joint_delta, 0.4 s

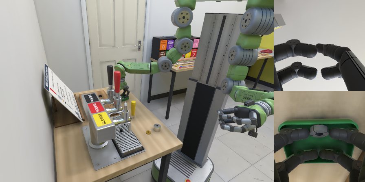R joints 46 -14 40 63 145 109 104, 340 -463 10, 0 0 -100, 100 -8 0, 27, tips 19 -21 130, 18 22 131, -18 7 130, -18 -10 129. L joints 40 -12 3 119 92 -79 -151, 522 281 293, 92 -36 -16, 40 85 35, 0, tips 0 0 147, 18 -11 108, -18 -11 108, -18 11 108. Torso joints 833. Base. Camera 1010 352 605, -64 -62 -45, -71 70 4

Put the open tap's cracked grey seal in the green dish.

R500500500500500500500509t499494501i500503500m500516501r500487501 Lt500500500i500499501m500499500r500500501 B500500500
